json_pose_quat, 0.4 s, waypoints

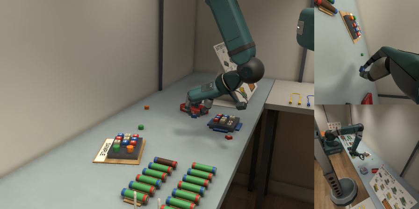R 426 -67 90, 30 -42 -86, 93 34 16, 4, tips 15 34 124, 16 62 125, 6 44 71. Base. Camera 163 833 426, 39 -87 -31, -91 -41 1
{"arm": {"position": [0.426, -0.067, 0.090], "rotation": [0.256, 0.567, 0.779, -0.083], "gripper": 0.004, "thumb": [0.015, 0.034, 0.124], "index": [0.016, 0.062, 0.125], "middle": [0.006, 0.044, 0.071]}, "base": [0.000, 0.000, 0.000]}

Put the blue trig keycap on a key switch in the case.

{"arm": {"position": [0.362, -0.149, 0.087], "rotation": [0.252, 0.669, 0.691, -0.112], "gripper": 0.000, "thumb": [0.016, 0.038, 0.124], "index": [0.016, 0.059, 0.125]}}
